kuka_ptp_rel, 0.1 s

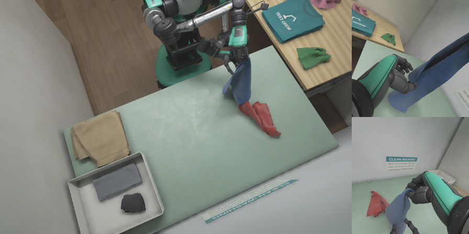R joints 131 4 -75 75 48 -104 105, 620 53 374, 52 17 -84, 70 -65 30, 0, tips 18 46 122, 24 59 127, 4 53 124, -12 49 122, -27 51 109. L joints 58 -1 -47 108 -52 -114 130, 594 72 200, 96 4 -29, 4 -100 2, 38, tips 15 -20 124, 21 -73 126, 4 -74 126, -13 -74 121, -28 -76 109. Torso joints 135. Base. Camera 997 -421 1206, -27 9 -96, 38 92 -2

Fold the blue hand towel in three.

L: PTP_REL {A1 -0.20, A2 -0.12, A3 -0.44, A4 0.53, A5 -0.45, A6 -0.56, A7 -0.21}
L: GRIP(44.9)
